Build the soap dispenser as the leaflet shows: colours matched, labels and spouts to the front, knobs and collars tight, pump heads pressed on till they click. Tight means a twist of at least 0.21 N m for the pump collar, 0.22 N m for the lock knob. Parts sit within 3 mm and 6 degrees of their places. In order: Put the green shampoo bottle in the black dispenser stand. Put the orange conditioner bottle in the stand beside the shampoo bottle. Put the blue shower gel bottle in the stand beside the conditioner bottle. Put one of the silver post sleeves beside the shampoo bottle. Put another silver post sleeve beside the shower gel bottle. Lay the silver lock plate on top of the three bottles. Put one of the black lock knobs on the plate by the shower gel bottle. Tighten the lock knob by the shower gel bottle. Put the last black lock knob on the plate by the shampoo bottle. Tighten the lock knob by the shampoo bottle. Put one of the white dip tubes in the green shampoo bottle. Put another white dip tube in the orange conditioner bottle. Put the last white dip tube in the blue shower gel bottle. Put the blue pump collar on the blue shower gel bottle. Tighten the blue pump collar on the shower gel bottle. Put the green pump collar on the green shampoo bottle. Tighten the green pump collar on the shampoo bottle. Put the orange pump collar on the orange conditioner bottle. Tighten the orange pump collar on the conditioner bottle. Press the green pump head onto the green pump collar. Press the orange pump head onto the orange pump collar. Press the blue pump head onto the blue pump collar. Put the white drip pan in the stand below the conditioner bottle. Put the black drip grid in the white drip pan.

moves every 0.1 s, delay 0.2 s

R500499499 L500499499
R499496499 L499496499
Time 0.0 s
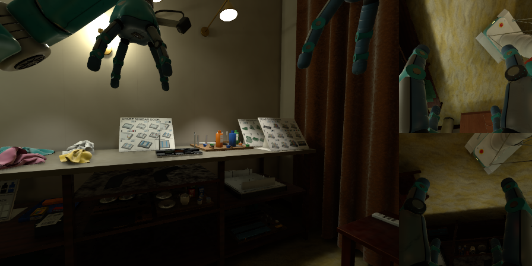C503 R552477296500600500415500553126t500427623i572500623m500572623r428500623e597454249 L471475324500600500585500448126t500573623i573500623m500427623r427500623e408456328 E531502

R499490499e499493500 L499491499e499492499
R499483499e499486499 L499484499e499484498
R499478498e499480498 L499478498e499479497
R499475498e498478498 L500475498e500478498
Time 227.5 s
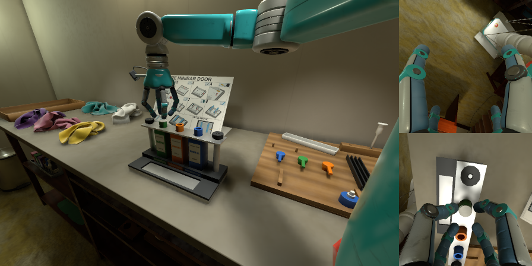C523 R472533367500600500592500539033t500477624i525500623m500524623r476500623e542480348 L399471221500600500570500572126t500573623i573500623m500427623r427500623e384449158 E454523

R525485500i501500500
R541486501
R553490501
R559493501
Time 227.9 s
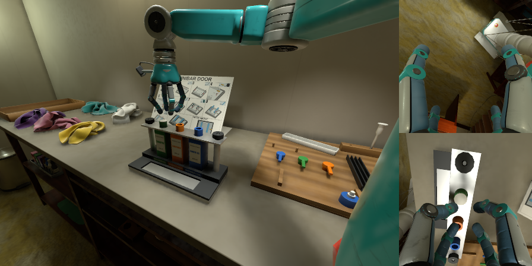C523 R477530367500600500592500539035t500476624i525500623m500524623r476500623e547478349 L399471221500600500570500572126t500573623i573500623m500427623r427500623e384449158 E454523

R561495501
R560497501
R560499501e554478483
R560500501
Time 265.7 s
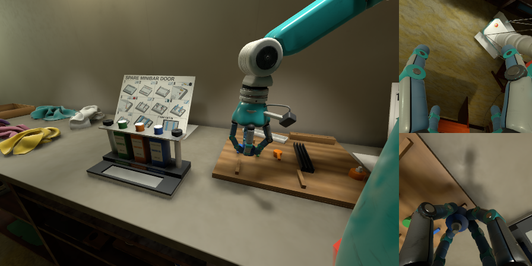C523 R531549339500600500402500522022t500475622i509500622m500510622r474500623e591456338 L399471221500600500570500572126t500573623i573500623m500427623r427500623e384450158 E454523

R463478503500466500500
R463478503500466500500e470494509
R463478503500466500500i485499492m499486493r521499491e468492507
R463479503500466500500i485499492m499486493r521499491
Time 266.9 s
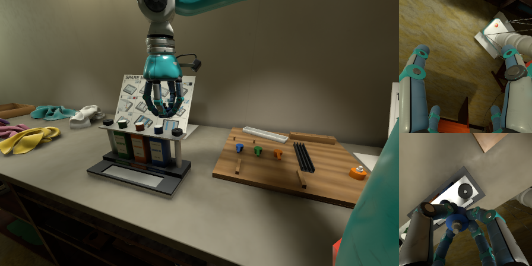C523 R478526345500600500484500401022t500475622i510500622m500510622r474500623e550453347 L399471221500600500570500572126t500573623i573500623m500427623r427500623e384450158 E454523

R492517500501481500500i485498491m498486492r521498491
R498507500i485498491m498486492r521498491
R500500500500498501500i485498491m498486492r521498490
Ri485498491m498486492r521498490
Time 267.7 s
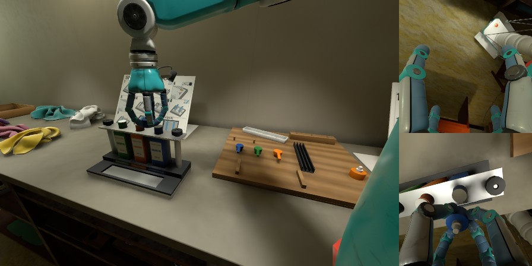C523 R470532346500600500519500402022t500475622i509500622m500510622r474500622e540458347 L399471221500600500570500572126t500573623i573500623m500427623r427500623e384450158 E454523

R504498504i486498492m498487493r521498491
R504499504i486498492m498487493r521498491
R504499504i486498492m498487493r521498491
R504498504i486498492m498487493r521498491
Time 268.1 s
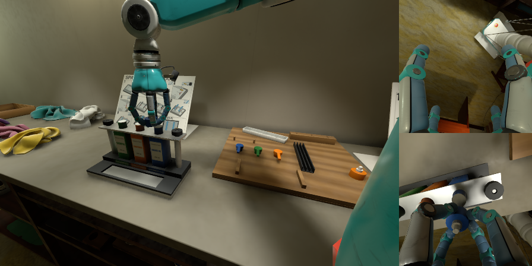C523 R471532348500600500519500402022t500475622i510500622m500510622r474500622e541458347 L399471221500600500570500572126t500573623i573500623m500427623r427500623e384450158 E454523

R504498504i486498492m497487493r521498491
R504499504i486498492m497487493r521498491
R504499504t500514494i486498492m497487492r521498490
R504498504i486498492m497487492r521498490
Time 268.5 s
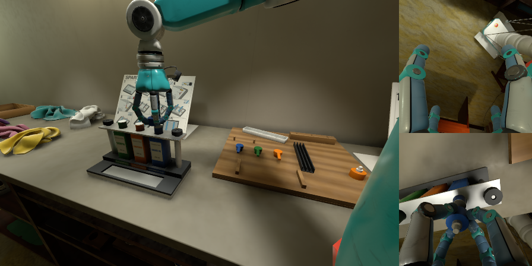C523 R473533350500600500519500402022t500475622i510500622m500510622r474500622e542458347 L399471221500600500570500572126t500573623i573500623m500427623r427500623e384450158 E454523

R504498503i486498492m497487492r521498490
R503500502i486498492m497487493r521498491
R502503501i486498492m497487493r521498490
R501504500i486498492m497487493r521498490
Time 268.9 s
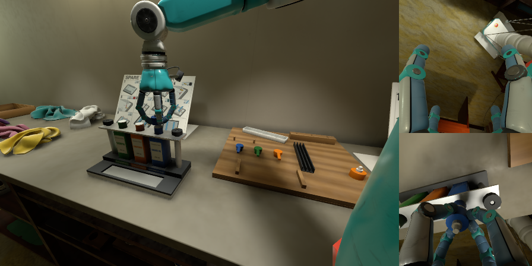C523 R474533352500600500519500402022t500475622i510500622m500510622r474500622e544458348 L399471221500600500570500572126t500573623i573500623m500427623r427500623e384450158 E454523

R500504499i486498492m497487493r521498490
R500504499i486498492m497487493r521498490
R501504500i486498492m497487493r521498490
R501504500i487498492m497487493r521498490
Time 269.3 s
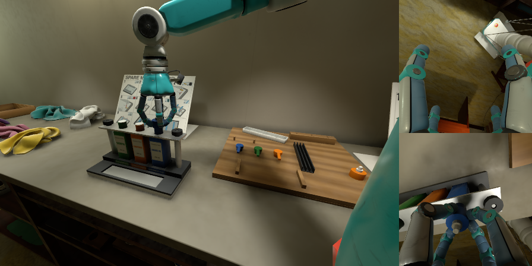C523 R475535352500600500519500402022t500475622i510500622m500510622r474500622e544460348 L399471221500600500570500572126t500573623i573500623m500427623r427500623e384450158 E454523

R501499499i487498492m497487493r521498490
Ri487498492m497487493r521498490
Ri487498492m497488493r521498490
Ri487498493m497488493r521498491
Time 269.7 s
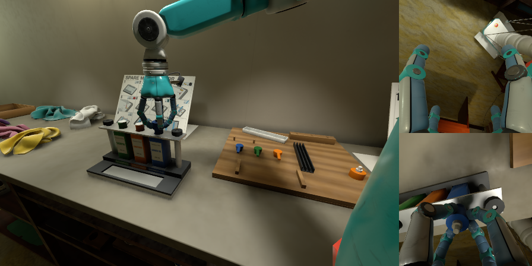C523 R475536352499600500519500402022t500475622i510500622m500510622r474500622e544460348 L399471221500600500570500572126t500573623i573500623m500427623r427500623e384450158 E454523

Ri487498493m497488493r521498490
Ri487498493m497488493r521498490
Rt500512495i488498494m497489494r519498492
Rt500506498i494499497m499495497r509499497
R501498500500499500500t500499500i501500500m500501500r499500500
R499499501t500498500i502500500m500502500r499500500
R497499502500501500500t500497500i503500500m500503500r498500500
R495499503t500497500i504500500m500504500r497500500
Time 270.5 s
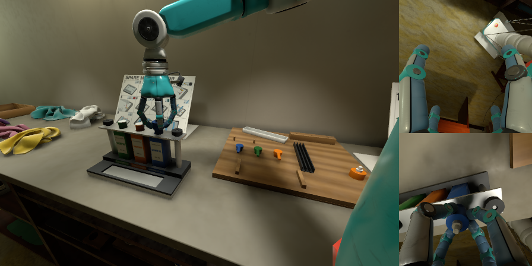C523 R475536352500600500519500402023t500474622i510500622m500511622r473500622e544460348 L399471221500600500570500572126t500573623i573500623m500427623r427500623e384450158 E454523

R495498503t500493500i514500500m500514500r493500500
R496498503500500500500t500496501i521500500m500520500
Rt500499500i521500499m500520499r498500500
R500498499t500502500i510500500m500509500r502500500
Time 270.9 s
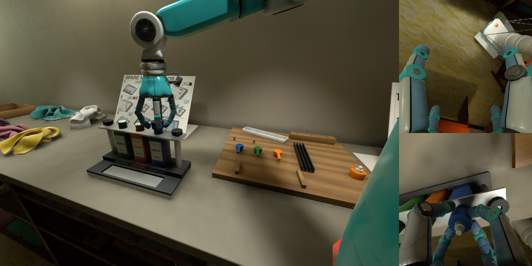C523 R473536353500600500518500402034t500470622i517500623m500518623r469500623e542461348 L399471221500600500570500572126t500573623i573500623m500427623r427500623e384450158 E454523

Ri501500500m500501500
Ri497500501m500497501
hold
Rt500504501i496500501m500496501r504500501
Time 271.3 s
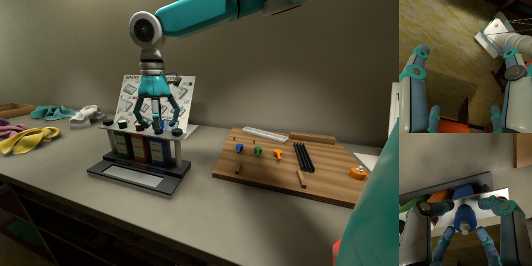C523 R472536353500600500518500402051t500469623i533500622m500533622r468500623e541461348 L399471221500600500570500572126t500573623i573500623m500427623r427500623e384450158 E454523

R501498500500501500500i495500500m500496500
R501498500500503500500t500504500i495500500m500495500r504500500
R501498499500504500500t500506500i495500500m500495500r505500500
R500498499500511500500t500506500i495500500m500495500r506500500
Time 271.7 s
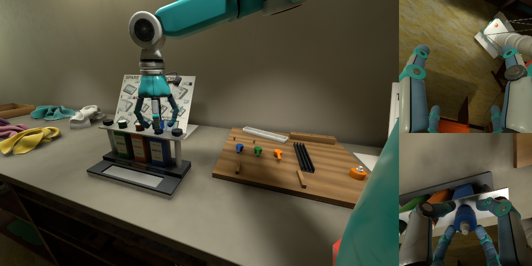C523 R472536353500600500518500402045t500471623i530500623m500530623r470500623e541461348 L399471221500600500570500572126t500573623i573500623m500427623r427500623e384450158 E454523

R500498499500530500500t500505500i495500500m500495500
R501498499500547500500t500506500i495500500m500495500r506500500e498495499
R501498500500553500500t500505500i495500500m500495500r506500500
R500498500500554500500i495500500m500495500r506500500
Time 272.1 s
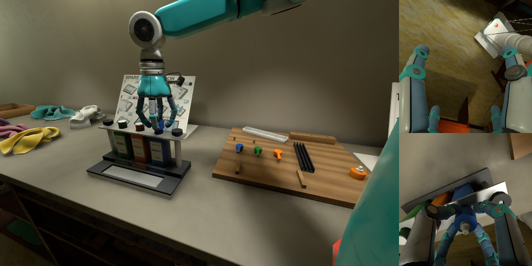C523 R472536353500600500503500400033t500478623i524500623m500524623r476500623e541461348 L399471221500600500570500572126t500573623i573500623m500427623r427500623e384450158 E454523

R501499499500555500500t500503499i497500499m500497499r503500499
R501499499500555500500t500508496i490500495m500489495r510500495e497496499
R501499499500555500500t500513493i483500491m500482491r517500491
R500498499500555500500t500515492i480500489m500479489r521500489e498493498
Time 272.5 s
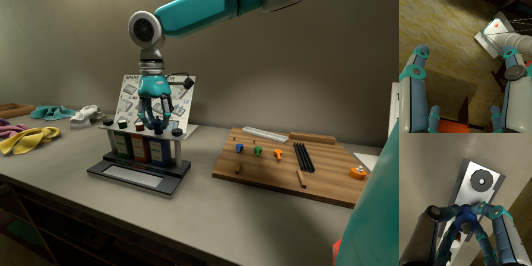C523 R472536354500600500431500428028t500481624i521500624m500522624r479500624e541460347 L399471221500600500570500572126t500573623i573500623m500427623r427500623e384450158 E454523

R500498500500555501500i481500490
R500498500500555501500
R501498500500555500500r519500490e498496499
R501498500500555500500
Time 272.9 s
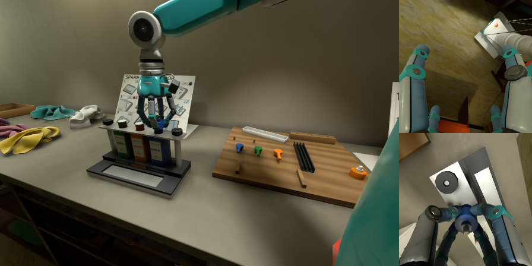C523 R472536353500600500401500513025t500482623i519500623m500521623r481500623e540457347 L399470221500600500570500572126t500573623i573500623m500427623r427500623e384449158 E454523

R501498500500555500500e497493498
R501498500500555501500
R501498500500555501500
R501498500500555500500
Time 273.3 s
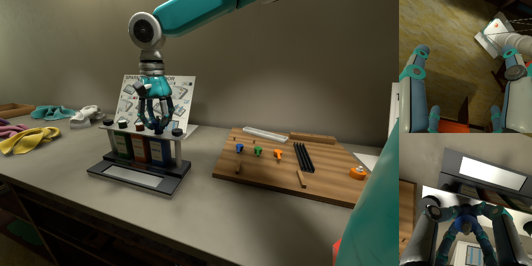C523 R472537353500600500442500582025t500482623i519500623m500521623r481500623e539455346 L399471221500600500570500572126t500573623i573500623m500427623r427500623e384450158 E454523

R501498500500555500500e497494498
R501498500500555500500
R501498500500555500500e496492497
R502498500500555500500
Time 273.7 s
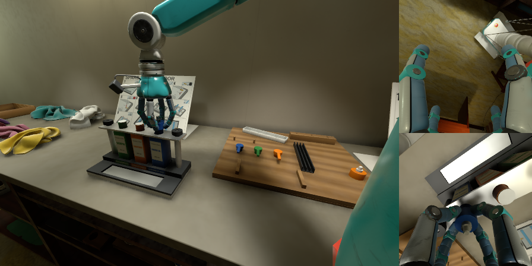C523 R472537353500600500521500598025t500482623i519500623m500521623r481500623e538453346 L399471221500600500570500572126t500573623i573500623m500427623r427500623e384450158 E454523

R502498500500555500500
R502498500500548500500e497493497
R502498500500527500500
R502498500500509500500
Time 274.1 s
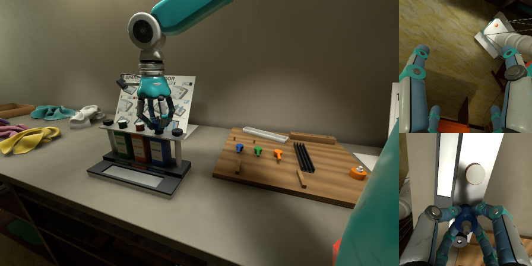C523 R472537353500600500586500551025t500482623i519500623m500521623r481500623e537451345 L399471221500600500570500572126t500573623i573500623m500427623r427500623e384450158 E454523

hold
hold
R502498500500498500500t500509496i488500495m500486494r513500494
R502498500500497500500t500502499i497500499m500497499r503500499
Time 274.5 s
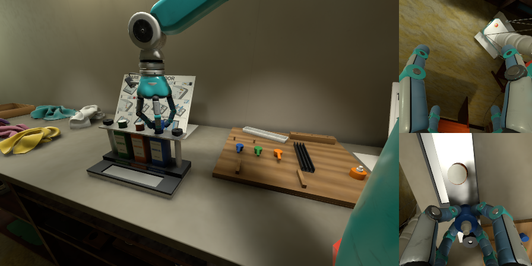C523 R472537353500600500596501528025t500482623i519500623m500521623r481500623e536449344 L399470221500600500570500572126t500573623i573500623m500427623r427500623e384449158 E454523

R502498500501496500500t500499500i501500500m500501500r499500500
R502498499501491499500t500498500i502500500m500502500r498500500
R502498499500473499500t500497500i503500500m500503500r497500500
R501499500500454500500t500494500i505500500m500505500r495500500
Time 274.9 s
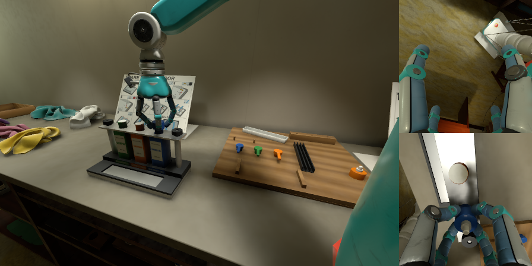C523 R472537354499600500595501531028t500481624i520500623m500522623r479500623e536449344 L399470221500600500570500572126t500573623i573500623m500427623r427500623e384449158 E454523

R501498500500445500500t500493499i506500500r495500500e504507503
R501498499500443500500i504500500
R500498499500442500500t500498500e503505502
R500498499500443500500
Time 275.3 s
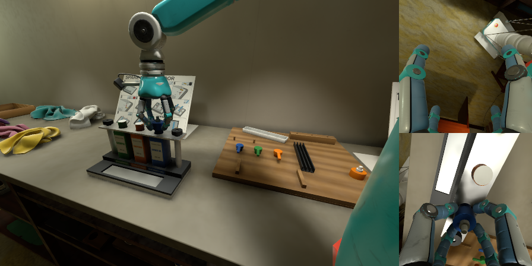C523 R473537354500600500562500579038t500474623i525500623m500526623r475500623e537452345 L399470221500600500570500572126t500573623i573500623m500427623r427500623e384450158 E454523

R500498499500443500500
R501498500500443500500e502504501
R501498500500443500500
R500498499500443500500
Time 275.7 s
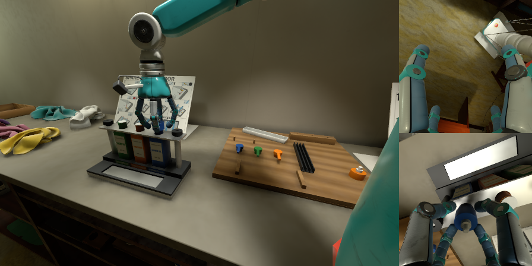C523 R472537353500600500480500598041t500472623i527500623m500527623r473500623e539455346 L399471221500600500570500572126t500573623i573500623m500427623r427500623e384450158 E454523

R501498499500443500500e501503501
R501498500500443500500
R500498500501443500500 L501499499
R501499499501443500500
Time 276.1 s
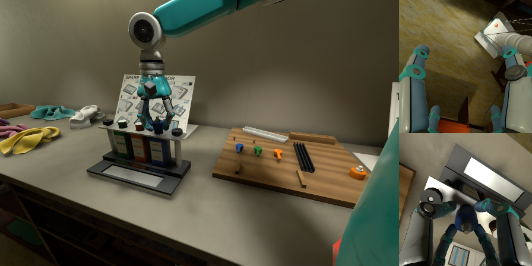C523 R472537353500600500413500548041t500472623i527500623m500527623r473500623e539456347 L399470221500600500570500572126t500573623i573500623m500427623r427500623e384449158 E454523

R501498499500443500500e502503501
R501498499500443500500
R500498499500443500500
R501499500500443500500e501505501
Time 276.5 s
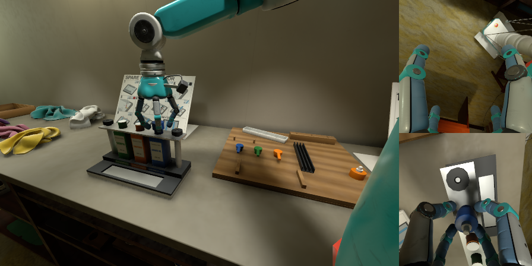C523 R472537353500600500403500475041t500472623i527500623m500527623r473500623e541459347 L399471221500600500570500572126t500573623i573500623m500427623r427500623e384450158 E454523

R500498500500443500500
R500498499501443500500e500501500
R501498499501442500500
R501498499500442500500
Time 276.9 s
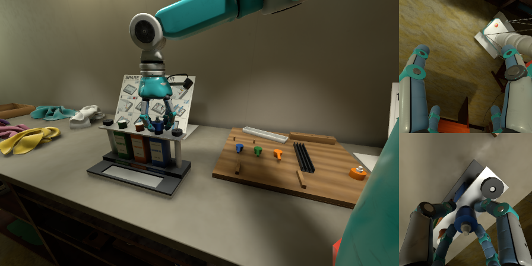C523 R472537354500600500465500406041t500472623i527500623m500527623r473500623e541461348 L399471221500600500570500572126t500573623i573500623m500427623r427500623e384450158 E454523

R501498500500443500500
R500498500500443500500e500501500
R501498499500443500500
R500498499500447500500
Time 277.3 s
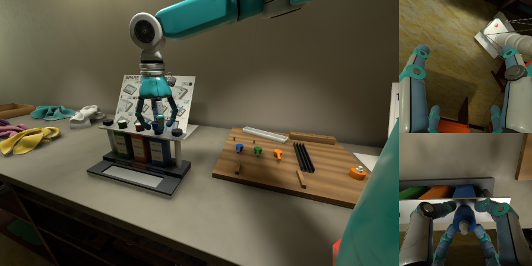C523 R472537354500600500549500413041t500472623i527500623m500527623r473500623e542463348 L399471221500600500570500572126t500573623i573500623m500427623r427500623e384450158 E454523

R501498500500467500500
R501498500500488500500
R500498499
hold
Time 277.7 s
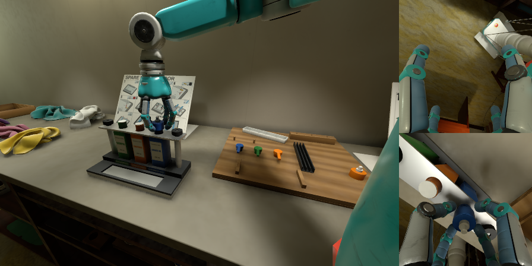C523 R472537354500600499594500466041t500472623i527500623m500527623r473500623e542464348 L399471221500600500570500572126t500573623i573500623m500427623r427500623e384450158 E454523

hold
hold
R501498500501501500500t500506500i495500500m500495500r505500500
R501498500501503500500
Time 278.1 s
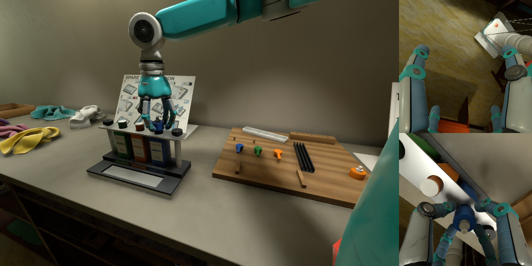C523 R472537353500600500595500468041t500472623i527500623m500527623r473500623e542464348 L399471221500600500570500572126t500573623i573500623m500427623r427500623e384450158 E454523

R501498499500504501500t500506500i495500500m500494500r505500500
R501498499500508501500t500506500i495500500m500494500r506500500
R500498499500527500500t500506500i495500500m500494500r506500500e497495499
R500498500500546500500t500501500i495500500m500494500r501500500
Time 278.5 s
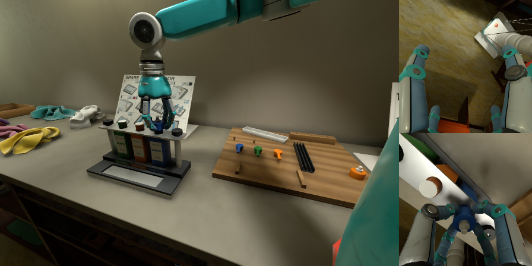C523 R472537354500600500593500464031t500478623i523500623m500523623r477500623e542464348 L399471221500600500570500572126t500573623i573500623m500427623r427500623e384450158 E454523

R501499500500555500500t500503498i498500499m500497498r503500498
R502499499499557500500t500509496i491500496m500489495r511500495e499496499
R501499499499557500500t500514493i485500492m500483491r518500491
R500498500500557500500t500513495i486500494m500485493r516500493
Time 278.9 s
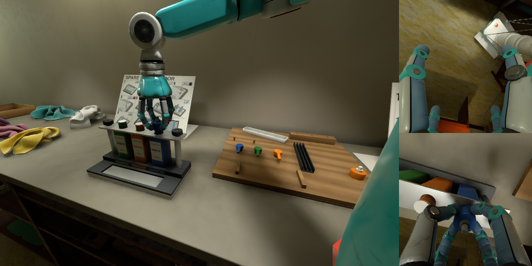C523 R472537354500600500558500418028t500479624i520500624m500520624r478500624e542462348 L399471221500600500570500572126t500573623i573500623m500427623r427500623e384450158 E454523

R501498500500558500500t500512495
R501498499500558500500i487500494e498494499
R501498499500557500500m500485493
R501498500500557500500i486500493m500484492r517500492
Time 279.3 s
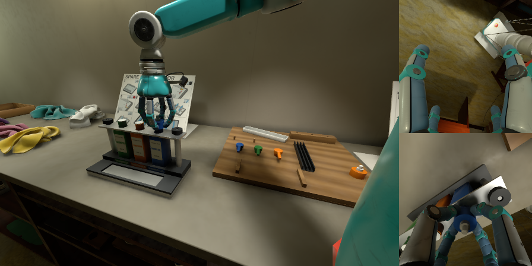C523 R472536354500600500476500403025t500481624i519500623m500519623r480500623e541460348 L399470221500600500570500572126t500573623i573500623m500427623r427500623e384449159 E454523

R501498500500557500500i487500494m500485493r515500493
R501498500500557500500e497496499
R501498500500557500500t500513494i485500493m500483492r517500492
R501498500500557500500t500514493i483500491m500481490r519500491e498495499
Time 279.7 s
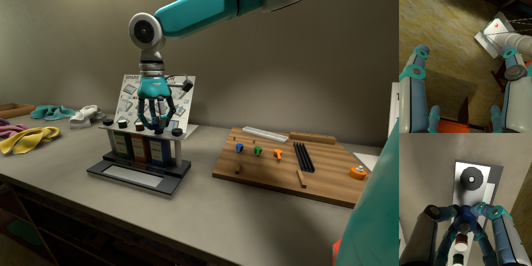C523 R472537353500600500416500446025t500481624i519500623m500519623r480500623e541459347 L399471221500600500570500572126t500573623i573500623m500427623r427500623e384450158 E454523

R501498500500557501500t500516492i481500490m500479489r521500490
R501498500500558501500e498492498
R502498500500558500500t500513494i484500492m500482491r518500492
R501498500500557500500t500514493i482500491m500480490r519500491
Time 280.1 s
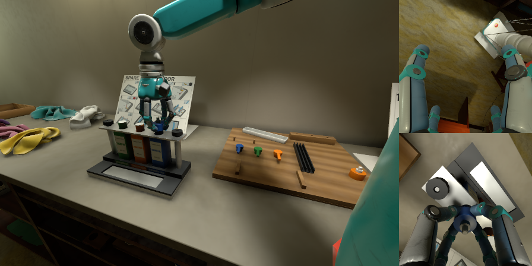C523 R472538353500600500408500538025t500481623i519500623m500519623r480500623e540458347 L399471221500600500570500572126t500573623i573500623m500427623r427500623e384450158 E454523

R502498500500557500500t500515493i481500490m500479489r520500490
R502498499500557500500e497493498
R501498499500557500500
R501498499500557500500
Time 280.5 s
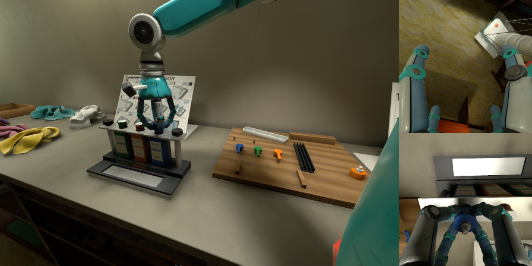C523 R472537354500600500459500591025t500481623i519500623m500519623r480500623e539455346 L399471221500600500570500572126t500573623i573500623m500427623r427500623e384450158 E454523

R502498500500557500500t500513494i484500492m499482491r518500492e497492497
R501498500500557500500t500511495i487500494m499485493r515500494
R501498499500558500500t500513494i485500493m499483492r517500492
R501498499500554501500t500511495i487500494m499485493r515500493
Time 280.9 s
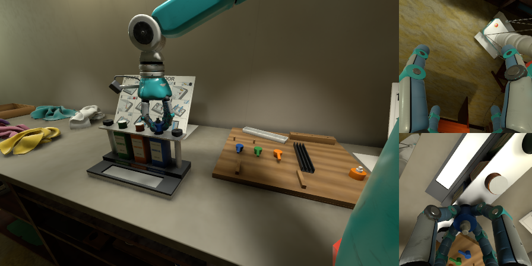C523 R472537353500600500552500586025t500481624i519500623m500519623r480500623e537452345 L399471221500600500570500572126t500573623i573500623m500427623r427500623e384450158 E454523

R501498499500533500500m499485493
R501498499500512500500m499485493
Rm499485493
R501498500
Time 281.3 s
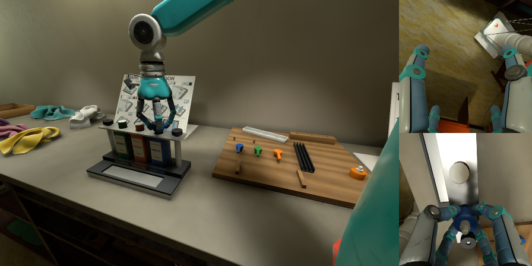C523 R472537353500600500594500533025t500481624i519500623m500519623r480500623e536451344 L399471221500600500570500572126t500573623i573500623m500427623r427500623e384450158 E454523

Rt500509496i490500495m499488495r511500495
R501498500500499500500t500503499i496500499m500496499r504500499
R501498499500497500500t500499500i501500500m500501500r499500500
R501498499501496500500t500498500i502500500m500502500r498500500
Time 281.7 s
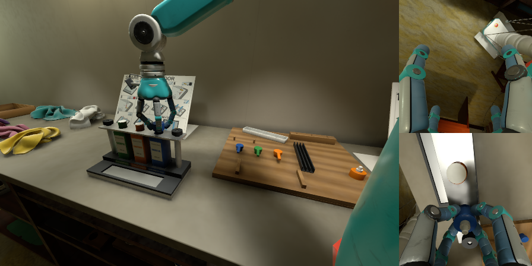C523 R472537354500600500596500529026t500480624i519500623m500519623r480500623e536451345 L399471221500600500570500572126t500573623i573500623m500427623r427500623e384450158 E454523

R501498499501492500500t500497500i503500500m500503500r497500500e498498499
R501498500500473500500t500496500i504500500m500504500r496500500
R500498499500453500500t500494500i506500500m500506500r495500500
R501498500500445500500t500496499e503505502
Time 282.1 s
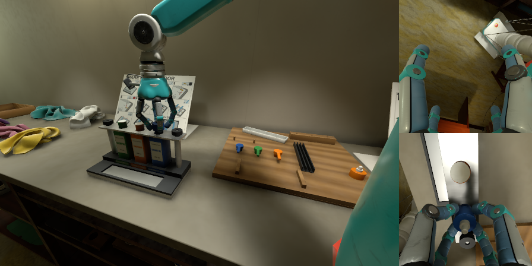C523 R472537353500600500591500541032t500477624i522500623m500522624r477500624e536450344 L399471221500600500570500572126t500573623i573500623m500427623r427500623e384450158 E454523

R501498499500443500500
R500498499500443500500
R500498499500443500500e502506502
R501498500501443500500
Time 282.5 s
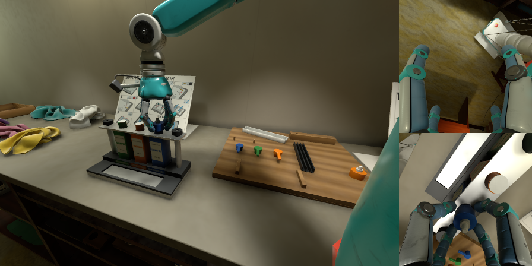C523 R472537353500600500532500595041t500472623i527500623m500527624r473500624e538453345 L399471221500600500570500572126t500573623i573500623m500427623r427500623e384450158 E454523

R501498500501443500500
R501499499500443500500e501504501
R500498500500443500500
R500498500500443500500
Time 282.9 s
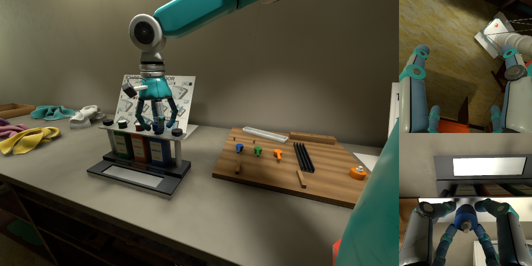C523 R472537353500600500449500586041t500472623i527500623m500527624r473500624e539456346 L399471221500600500570500572126t500573623i573500623m500427623r427500623e384450158 E454523

R501498499500443500500
R501498499500443500500e501503501
R501498499501442500500
R500498499501442500500
